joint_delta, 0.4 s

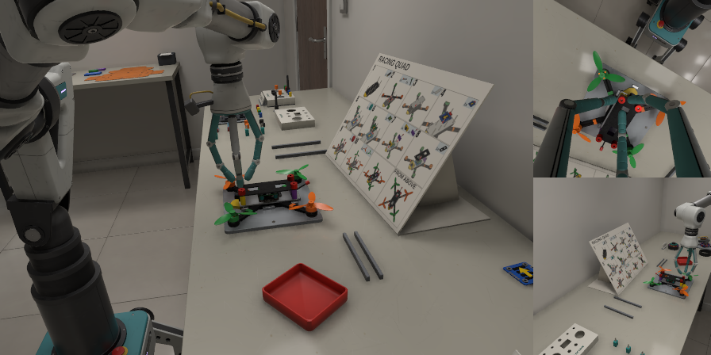R joints 139 40 -122 113 -66 75 153, 468 -109 83, 1 0 -100, 2 100 0, 23, tips 0 -18 200, 15 9 200, -15 9 200. Torso joints 211. Base. Camera 468 -859 428, 7 90 -42, 99 -11 -8

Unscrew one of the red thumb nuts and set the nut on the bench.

R498496495500496497520501t500500500i500500500m499500500 B500500500
